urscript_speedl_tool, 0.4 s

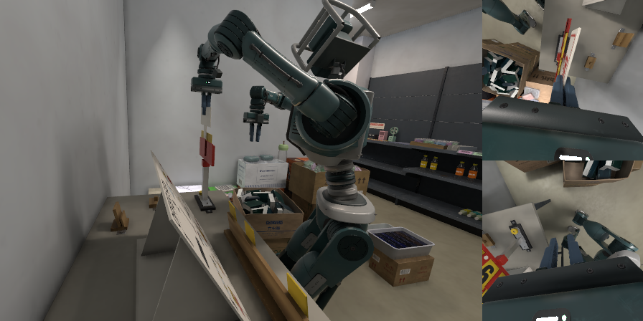R 71 109 1032, 0 100 -1, 93 0 37, 20. L -136 1 870, 0 100 0, -93 0 -36, 2. Base. Camera 377, 1 20 98, 100 -7 0

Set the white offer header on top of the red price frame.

speedl(in_tool([0.000, 0.000, 0.000, 0.00, 0.00, 0.00]), a=5) # right
rq_move(209) # right
speedl(in_tool([0.001, -0.001, 0.052, 0.00, 0.00, 0.00]), a=5) # left
rq_move(255) # left
set_base([0.000, 0.000, 0.000])
